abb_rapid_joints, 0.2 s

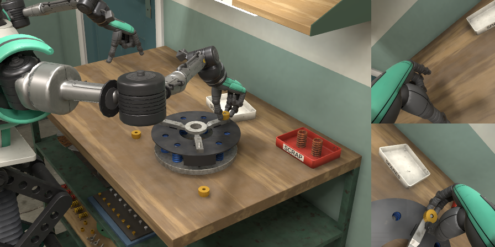R joints 109 63 -107 103 72 -53 39, 573 -260 93, -2 0 -100, 99 14 -2, 19, tips 13 30 124, 24 63 125, 6 64 125, -10 41 57, -22 42 52. L joints 76 56 -60 126 53 -89 62, 485 155 146, 0 -1 -100, -100 0 0, 72, tips 16 13 123, 15 -106 124, 6 -43 74, -10 -40 66, -22 -39 59. Torso joints 237. Base. Camera -248 -1308 796, 48 73 -48, 83 -55 0
T_ROB_R: MoveAbsJ [109.3,63.4,-106.5,102.9,72.1,-53.0,39.2], vmax, fine, tool0;
T_ROB_R: g_MoveTo 18.8;
T_ROB_R: Set_thumb [12.9,29.6,124.2];
T_ROB_R: Set_index [23.9,63.3,125.4];
T_ROB_R: Set_middle [5.6,63.5,124.9];
T_ROB_R: Set_ring [-9.7,41.1,56.8];
T_ROB_R: Set_little [-21.7,41.7,51.7];
T_ROB_L: MoveAbsJ [76.0,55.7,-60.2,125.6,53.3,-89.4,61.8], vmax, fine, tool0;
T_ROB_L: g_MoveTo 72.1;
T_ROB_L: Set_thumb [15.6,12.6,122.6];
T_ROB_L: Set_index [15.3,-105.5,123.8];
T_ROB_L: Set_middle [6.2,-43.5,74.2];
T_ROB_L: Set_ring [-9.6,-40.3,66.4];
T_ROB_L: Set_little [-21.7,-39.4,59.3];
Set_torso [237.1];
Set_base [0.0,0.0,0.0];

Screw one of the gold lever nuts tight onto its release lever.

T_ROB_R: MoveAbsJ [108.9,57.4,-106.3,104.8,58.7,-70.1,75.0], vmax, fine, tool0;
T_ROB_R: g_MoveTo 4.0;
T_ROB_R: Set_thumb [17.9,45.2,119.3];
T_ROB_R: Set_index [22.8,56.3,123.4];
T_ROB_R: Set_middle [5.6,55.3,121.6];
T_ROB_R: Set_ring [-10.6,41.7,56.1];
T_ROB_R: Set_little [-21.3,41.6,51.8];
T_ROB_L: MoveAbsJ [76.0,55.7,-60.2,125.6,53.3,-89.3,61.7], vmax, fine, tool0;
T_ROB_L: Set_thumb [15.6,12.5,122.6];
T_ROB_L: Set_index [15.7,-105.9,123.5];
T_ROB_L: Set_middle [6.2,-43.5,74.3];
T_ROB_L: Set_ring [-9.6,-40.6,66.1];
T_ROB_L: Set_little [-21.5,-39.4,58.7];
